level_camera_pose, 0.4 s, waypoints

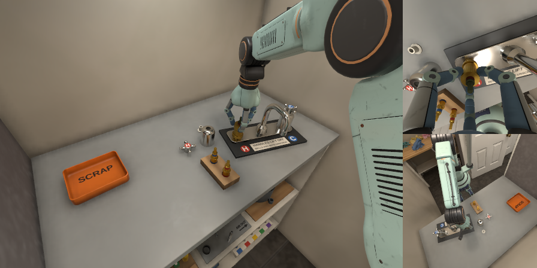R 156 419 561, 0 100 0, 86 0 -50, 32, tips 0 -23 147, 20 12 146, -22 12 147. Base. Camera 490, 3 64 77, 100 -5 0
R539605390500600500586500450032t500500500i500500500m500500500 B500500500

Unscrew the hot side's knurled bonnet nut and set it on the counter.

R539605390500600500599500513016t500512494i484490492m516492493
